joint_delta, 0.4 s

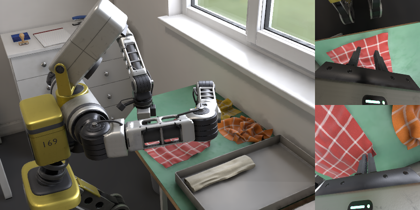R joints 94 22 -100 83 -85 82 -10, 491 -80 38, -1 0 -100, 94 -34 0, 5. L joints 125 13 -121 124 111 -55 72, 294 33 62, 0 0 -100, 39 92 0, 39. Torso joints 297. Base. Camera -143 -1078 875, 35 79 -50, 90 -43 -5

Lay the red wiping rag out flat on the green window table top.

R480487492473488483542503 L504461498476518513609500 B500500500
